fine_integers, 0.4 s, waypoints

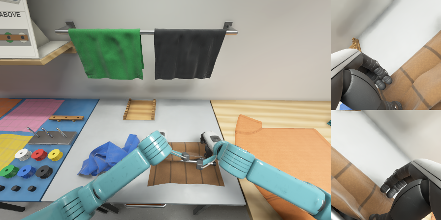R 456 -170 783, 14 0 -99, 99 -1 14, 42, tips 15 19 124, 21 76 126, 4 76 125. L 451 11 788, -1 0 -100, -100 1 1, 34, tips 15 -23 124, 21 -72 125, 4 -72 125. Base. Head 0 45. Camera 180 0 1290, 71 0 -71, 0 -100 0
45581,-16986,78287,21582,21360,1535,4223,1484,1864,12408,2096,7604,12557,434,7571,12516,45103,1088,78842,22108,-22241,-63,3398,1503,-2284,12441,2117,-7179,12540,416,-7184,12526,0,0,0,9,7846

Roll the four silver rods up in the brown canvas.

45128,-16980,78231,21547,21325,1599,5333,1488,1162,12409,2108,7968,12557,433,8053,12518,44604,1088,78295,22880,-23010,1769,4566,1490,-1497,12437,2119,-7541,12543,414,-7535,12533,-11,-18,0,26,7840
